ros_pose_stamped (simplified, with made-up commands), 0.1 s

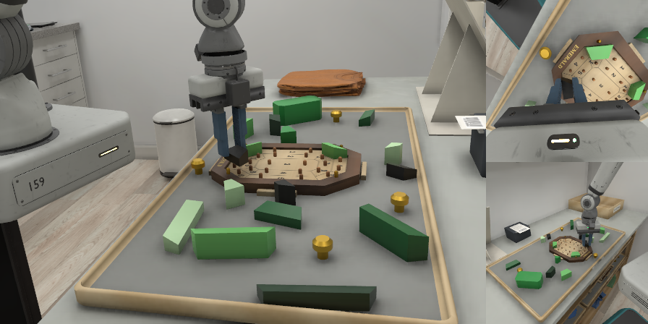R 400 164 70, 0 1 -100, 47 88 1, 21. Camera 833 -497 340, -50 79 -35, 86 51 -7
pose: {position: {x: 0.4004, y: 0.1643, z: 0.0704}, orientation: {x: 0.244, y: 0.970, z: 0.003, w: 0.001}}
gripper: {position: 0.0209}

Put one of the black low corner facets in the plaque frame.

pose: {position: {x: 0.4004, y: 0.1644, z: 0.0662}, orientation: {x: 0.244, y: 0.970, z: 0.003, w: 0.000}}
gripper: {position: 0.0002}
